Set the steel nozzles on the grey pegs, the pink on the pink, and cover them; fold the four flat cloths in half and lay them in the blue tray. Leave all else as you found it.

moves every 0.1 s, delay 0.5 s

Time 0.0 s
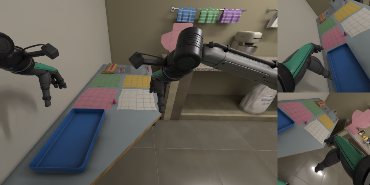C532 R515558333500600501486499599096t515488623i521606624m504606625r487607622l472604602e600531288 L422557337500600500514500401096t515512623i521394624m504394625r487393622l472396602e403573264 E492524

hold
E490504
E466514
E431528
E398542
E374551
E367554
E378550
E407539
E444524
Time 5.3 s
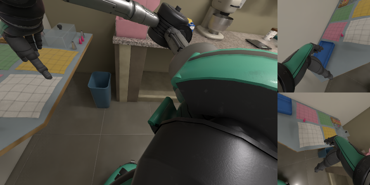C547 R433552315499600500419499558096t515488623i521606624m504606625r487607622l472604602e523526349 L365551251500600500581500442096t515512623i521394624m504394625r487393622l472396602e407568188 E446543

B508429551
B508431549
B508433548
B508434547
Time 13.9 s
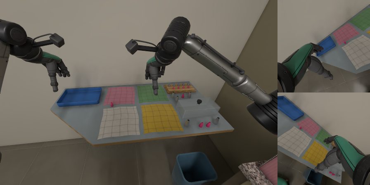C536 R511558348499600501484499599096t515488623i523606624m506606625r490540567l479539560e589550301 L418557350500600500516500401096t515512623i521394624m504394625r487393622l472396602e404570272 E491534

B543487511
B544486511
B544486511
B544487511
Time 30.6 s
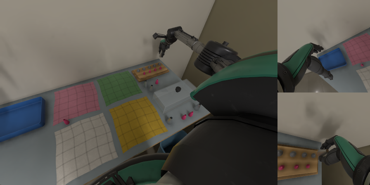C550 R541612438500600500492500600021t515527625i524564626m506562625r490542556l478542551e562551332 L372552303500600500559500419096t515512623i521394624m504394625r487393622l472396602e394565227 E464549

Re510511500 L500515501e498517503
R500498500e510513501 L500519500e498521503
Re510514501 L500519500e498522504
Re509515501 L500520500e498524504
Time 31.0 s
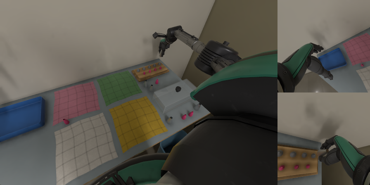C550 R542611438500600500492500600021t515527625i524564626m506562625r490542556l478542551e563550332 L372553303500600500559500419096t515512623i521394624m504394625r487393622l472396602e395565226 E464549

R500499500e508515501 L500520500e497523504
Re507515502 L500520500e497523504
Rt500510498i499492498m501498499r500501500e506514502 L500517499e497521504
R500499499e505512501 L500514499e498518503
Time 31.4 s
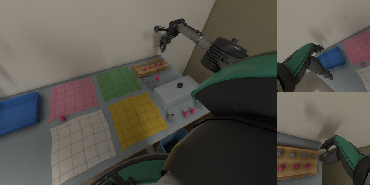C551 R543602436500600500492500600021t515527625i524564626m506562625r490542556l478542551e569548330 L374552301500600500559500419096t515512623i521394624m504394625r487393622l472396602e395566226 E464549

R500500499e503509501 L500511499e498513503
Re501507501 L500508499e499510502
Le499506501
R500500500
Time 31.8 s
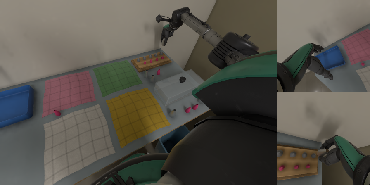C552 R545593434500600500492500600021t515527625i524564626m506563625r490542556l478542551e574544328 L376551299500600500559500419096t515512623i521394624m504394625r487393622l472396602e396566225 E464549

hold
hold
Rt503510498i498493498
hold
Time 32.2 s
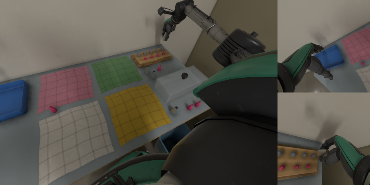C553 R546588432500600500492500600022t514527625i524563626m507563625r490543556l478542551e576543327 L376550297500600500559500419096t515512623i521394624m504394625r487393622l472396602e397566224 E464549

R500501500 L500500500
R500504500
R500508500
R501514500
R501517501
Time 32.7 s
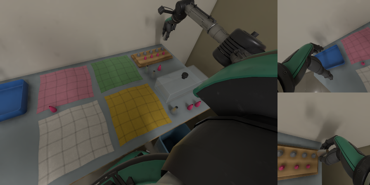C553 R546588432500600500492500600022t514527625i524564626m507563625r490543556l478542551e576543327 L376550297500600500559500419096t515512623i521394624m504394625r487393622l472396602e396566224 E464549

R501519501
R501520501
R501520501
R501518501
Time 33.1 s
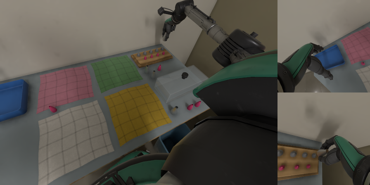C553 R546590432500600500492500600022t515526625i523564626m507563625r490543556l478542551e576544327 L376550297500600500559500419096t515512623i521394624m504394625r487393622l472396602e396566224 E464549

R501514500
R501511500
hold
hold
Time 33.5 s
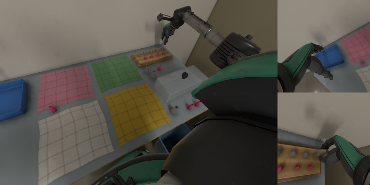C553 R547597433500600500492500600022t515526625i523564626m507563625r490543556l478542551e575546327 L376550297500600500559500419096t515512623i521394624m504394625r487393622l472396602e396566224 E464549

hold
R500501500
R499502500
R499504500
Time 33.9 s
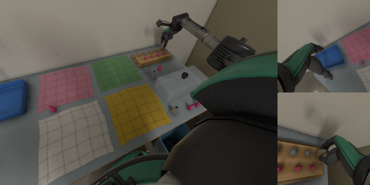C553 R547604433500600500492500600022t515526625i523564626m507563625r490543556l478542551e573548327 L376550297500600500559500419096t515512623i521394624m504394625r487393622l472396602e396566224 E464549

R500505500
R500505500500500499500
R500505500
R500504500
R500503500
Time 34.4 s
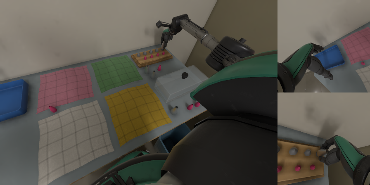C553 R547604433500600500492500600022t515526625i523564626m507563625r490543556l478542551e573549328 L376550297500600500559500419096t515512623i521394624m504394625r487393622l472396602e396566224 E464549

R500501500
hold
hold
Rt501505499i500497499m500499500
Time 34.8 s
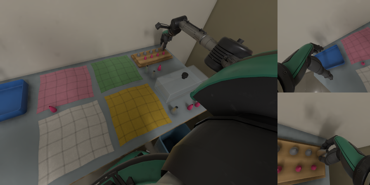C553 R547606433501600500492500600022t515526625i523564626m507563625r490543556l478542551e572549328 L376550297500600500559500419096t515512623i521394624m504394625r487393622l472396602e396566224 E464549

Rt499500500i500499500m500499500
Rt500499500i500501500m500501500
Rt500498500i499502500m500502500
Rt500498500i500502500m500503500
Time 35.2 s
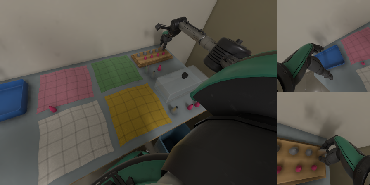C553 R547607433501600500492500600022t515526625i523564626m507563625r490543556l478542551e572550328 L376550297500600500559500419096t515512623i521394624m504394625r487393622l472396602e396566224 E464549

Rt500498500i500503500m500503500
Rt500493500i500509500m500509500r500498503l500499503
Rt500495500r500497504
Rt500497499i500505499r500498506l501498506
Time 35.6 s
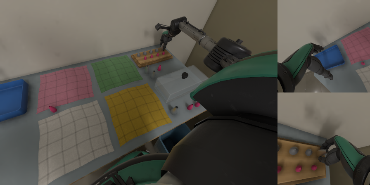C553 R547607433501600500492500600025t515524625i524565626m507564626r490543556l478542551e572550328 L376550297500600500559500419096t515512623i521394624m504394625r487393622l472396602e396566224 E464549

Rl500499503
Rt500501500l500500503
Rr500500502l500500502
Rr500500502
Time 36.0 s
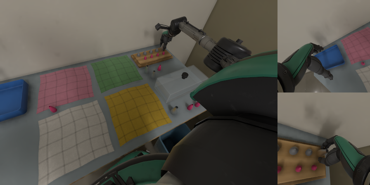C553 R547607433501600500492500600039t515519625i523573626m507572626r490541559l478541553e572550328 L376550297500600500559500419096t515512623i521394624m504394625r487393622l472396602e396566224 E464549

Rr500500502
Rr500500502l501500501
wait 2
R500495500l500499501
R500489500
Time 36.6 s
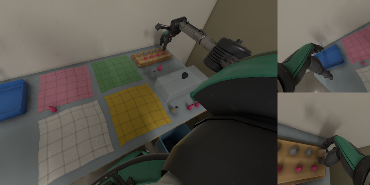C553 R547607433501600500492500600040t515519625i523574625m507574626r490540565l478540558e572550328 L376550297500600500559500419096t515512623i521394624m504394625r487393622l472396602e396566224 E464549

R500481500
R500477499
R498475495
R494477489499500500500t500499500m500501500
R488485479499502500500
R483494469499503501500e526491488
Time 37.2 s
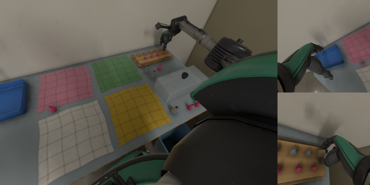C553 R547605433501600500492500600040t515519625i523574625m507574626r490540566l479539559e573548328 L376550297500600500559500419096t515512623i521394624m504394625r487393622l472396602e396566224 E464549

R480499463500504501500
R479500462500504501500
R478502462499503500500
R479502462498503500500
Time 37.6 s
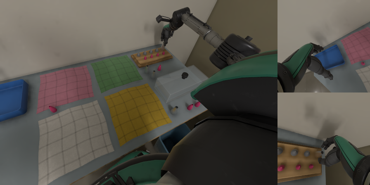C553 R546596431501600500492500600040t515519625i523574625m507574626r490540566l479539560e576546327 L376550297500600500559500419096t515512623i521394624m504394625r487393622l472396602e396566224 E464549

R479501462499503500500
R479501462499503500500
R479501462499503500500
R479501462499504501500
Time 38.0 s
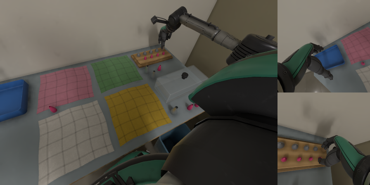C553 R538595418500600501497499600041t515519625i523574625m507575626r490540566l479539560e586543322 L376550298500600500559500419096t515512623i521394624m504394625r487393622l472396602e396566224 E464549

R478501462499504500500
R479502463499503500500
R480503465499503500500
R483506469499503500500
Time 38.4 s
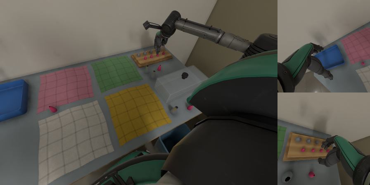C553 R529595401501600500502500600041t515519625i523574625m507575626r490540566l479539560e592539317 L376550298500600500559500419096t515512623i521394624m504394625r487393622l472396602e396566224 E464549

R488511479
R495514491
R499511498
hold
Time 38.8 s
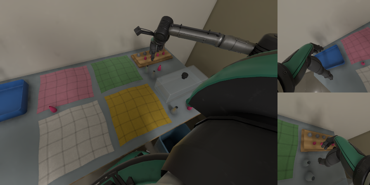C553 R521595386500600500507500600041t515519625i523574625m507575626r490540566l479539560e593539317 L376550298500600500559500419096t515512623i521394624m504394625r487393622l472396602e396566224 E464549

hold
hold
R500503500
R500509500
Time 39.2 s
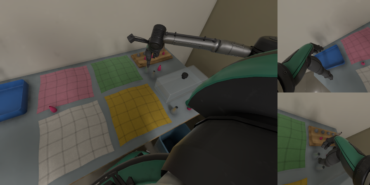C553 R517600379500600500510500600041t515519625i523574625m507575626r490540566l479539560e592541317 L376550297500600500559500419096t515512623i521394624m504394625r487393622l472396602e396566224 E464549

R500515499
R500518499
R501520499501500500500
R501520499
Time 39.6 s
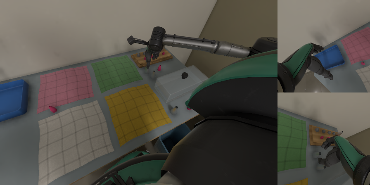C553 R517601379500600499509501600041t515519625i523574625m507575626r490540566l479539560e592541317 L376550298500600500559500419096t515512623i521394624m504394625r487393622l472396602e396566224 E464549

R500516500
R500512500
R500507500
hold
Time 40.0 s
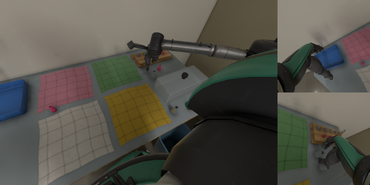C553 R517607378500600499509501600041t515519625i523574625m507575626r490540566l479539560e592543317 L376550297500600500559500419096t515512623i521394624m504394625r487393622l472396602e396566224 E464549

hold
hold
Rt500506500i500495500m500494500
hold
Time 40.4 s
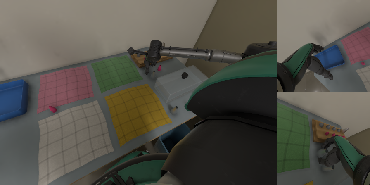C553 R517613378500600500510500600041t515519625i523574625m507575626r490540566l479539560e591545317 L376550297500600500559500419096t515512623i521394624m504394625r487393622l472396602e396566224 E464549

Rt500506500i500495500m500494500
Rt500505500i500495500m500494500
Rt500505500i500496500m500494500
Rt500505500i500495500m500494500
Rt500500499i500495500m500499499
Rt500505498i500499499m499497498
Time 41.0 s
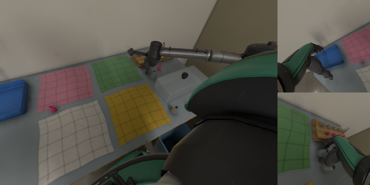C553 R517613378500600500510500600031t515524625i523570625m507570626r490540566l479539560e591545317 L376550297500600500559500419096t515512623i521394624m504394625r487393622l472396602e396566224 E464549

Rt501510497i499498499m499496498r500500497l500501498
Rt501509498i500499499m500497499l501500497
Rt501506499r500500497l501500497
Ri500497499r500500497l501500498
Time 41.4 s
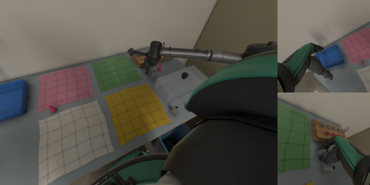C553 R517613379500600500510500600023t515527625i524566626m507565626r490540566l479539560e591545317 L376550297500600500559500419096t515512623i521394624m504394625r487393622l472396602e396566224 E464549

Rr500500497l500500498
hold
Rt500507499r500501498l500501498
R500499500
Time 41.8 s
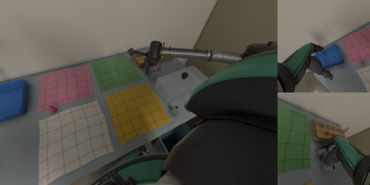C553 R517613378500600500510500600022t515528624i524566625m506564625r490540564l479539558e591545317 L376550297500600500559500419096t515512623i521394624m504394625r487393622l472396602e396566224 E464549

R500495500i499496499r500501498l500501498
R500489500
R500482500r499501499l500501499
R500477500r499501499
R500474501t501507498
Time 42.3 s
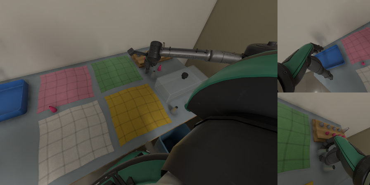C553 R517613378500600500510500600022t515528624i524566625m507564625r490540560l479540554e591545317 L376550297500600500559500419096t515512623i521394624m504394625r487393622l472396602e396566224 E464549

R501474502r500501499l500500499
R504477510500498500500t500508498
R508483520500496500500m500497499r500501499
R512491528500494500500
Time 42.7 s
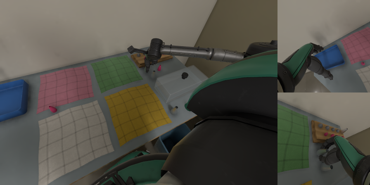C553 R517609378500600500510500600021t515528624i524566625m507564625r490541558l478541553e592544317 L376550297500600500559500419096t515512623i521394624m504394625r487393622l472396602e396566224 E464549

R514496533500493500500t501508498i499495499
R515498534500493500500
R515498535500493501500e497498503
R514498534501493501500
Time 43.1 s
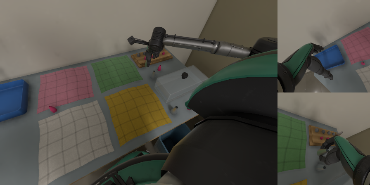C553 R518599381500600500508500600021t515529624i524566625m507564625r490542557l478541552e593540317 L376550298500600500559500419096t515512623i521394624m504394625r487393622l472396602e396566224 E464549

R515497534501493500500
R514498534501493500500
R515498535501493500500
R514499534501493500500
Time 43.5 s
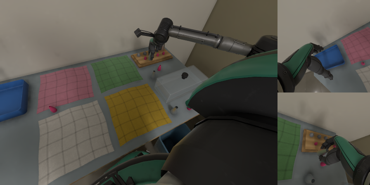C553 R523597394500600499498501600021t515529624i524566625m507564625r490543557l478541552e592540317 L376550297500600500559500419096t515512623i521394624m504394625r487393622l472396602e396566224 E464549

R514498534501493500500
R514498532501493500500
R513499530501493500500
R510503523500495500500
